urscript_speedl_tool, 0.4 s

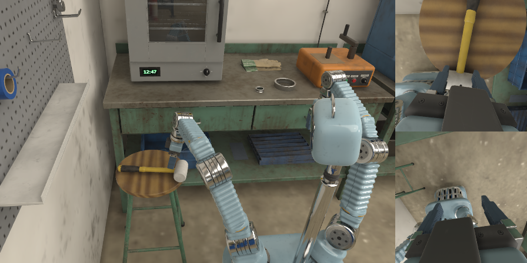R 571 731 1179, 0 100 0, 99 0 12, 94. L -78 890 1089, -20 98 1, 8 0 100, 56. Camera 1571, 2 55 83, 100 -4 0

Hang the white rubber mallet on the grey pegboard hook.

speedl(in_tool([0.000, 0.000, 0.000, 0.00, 0.00, 0.00]), a=5) # right
rq_move(0) # right
speedl(in_tool([-0.001, 0.002, 0.106, -0.01, 0.00, 0.00]), a=5) # left
rq_move(103) # left
